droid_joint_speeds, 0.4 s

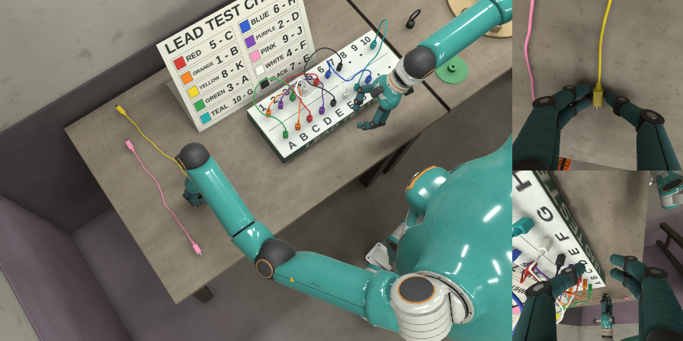R joints 78 78 -71 134 75 -55 -72, 396 -140 119, 22 38 -90, -86 51 0, 35, tips 0 -27 145, 12 26 147, -12 26 147. L joints 67 29 -18 54 36 -103 99, 604 273 17, -4 6 -100, -9 -99 -5, 21, tips 0 19 145, 12 -19 147, -12 -19 147. Torso joints 456. Base. Camera 243 474 1351, 21 -24 -95, -77 -64 0

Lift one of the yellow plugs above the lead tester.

[0.00, 0.00, 0.00, 0.00, 0.00, 0.00, 0.00, 0.72, 0.000, 0.000, 0.000, 0.000, 0.000, 0.000, 0.000, 0.000, 0.000, 0.00, 0.00, 0.00, 0.00, 0.00, 0.00, 0.00, 1.00, 0.000, -0.011, 0.000, 0.000, 0.016, 0.000, 0.000, 0.016, 0.000, 0.000, 0.000, 0.000, 0.000]
